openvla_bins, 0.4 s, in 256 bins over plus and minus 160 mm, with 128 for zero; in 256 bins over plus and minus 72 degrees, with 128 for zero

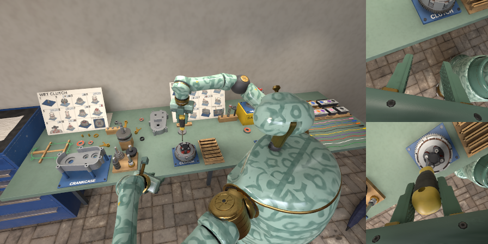R -4 -7 878, 0 73 68, 98 12 -13, 32. L -116 251 758, 30 15 94, 90 28 -33, 42. Base. Camera 865, -1 -75 -67

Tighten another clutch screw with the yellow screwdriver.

127 128 128 128 120 121 52 128 128 128 128 128 128 98 128 128 128
